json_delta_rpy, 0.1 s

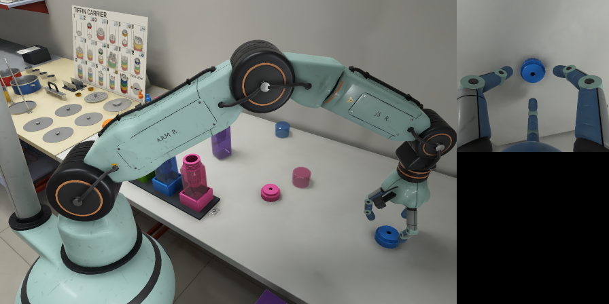R 393 -497 65, 1 1 -100, 80 60 1, 76, tips 0 -46 146, 40 23 147, -40 23 147. Base. Camera -244 -508 671, 64 49 -59, 58 -81 -5

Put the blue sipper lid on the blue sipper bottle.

{"arm": {"position": {"x": -0.2, "y": -0.3, "z": -11.8}, "grip": 0.54}}
